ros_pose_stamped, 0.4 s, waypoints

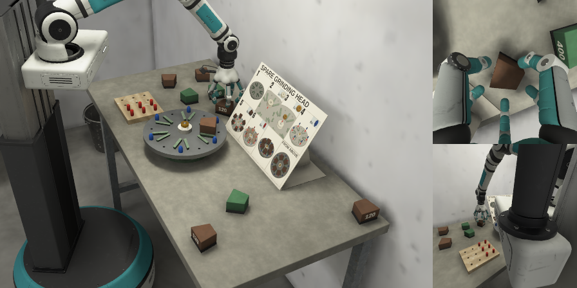R 603 293 69, -1 0 -100, 87 50 -1, 80, tips 0 -48 147, 45 -15 147, 28 39 147, -28 39 146, -45 -15 146. Base. Camera 629 -1442 1082, -3 81 -58, 100 5 2
pose: {position: {x: 0.6030, y: 0.2933, z: 0.0692}, orientation: {x: -0.500, y: -0.866, z: 0.002, w: 0.003}}
gripper: {position: 0.0801}
thumb: {thumb_x: 0.0000, thumb_y: -0.0482, thumb_z: 0.1466}
index: {index_x: 0.0451, index_y: -0.0145, index_z: 0.1468}
middle: {middle_x: 0.0285, middle_y: 0.0390, middle_z: 0.1467}
ring: {ring_x: -0.0281, ring_y: 0.0386, ring_z: 0.1464}
little: {little_x: -0.0452, little_y: -0.0149, little_z: 0.1462}
base: {forward: 0.0000, left: 0.0000, turn_left: 0.000}

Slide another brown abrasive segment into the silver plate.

pose: {position: {x: 0.6030, y: 0.2945, z: 0.0353}, orientation: {x: -0.504, y: -0.864, z: -0.001, w: 0.002}}
gripper: {position: 0.0805}
thumb: {thumb_x: 0.0000, thumb_y: -0.0485, thumb_z: 0.1466}
index: {index_x: 0.0446, index_y: -0.0145, index_z: 0.1466}
middle: {middle_x: 0.0284, middle_y: 0.0388, middle_z: 0.1467}
ring: {ring_x: -0.0288, ring_y: 0.0394, ring_z: 0.1463}
little: {little_x: -0.0461, little_y: -0.0151, little_z: 0.1461}
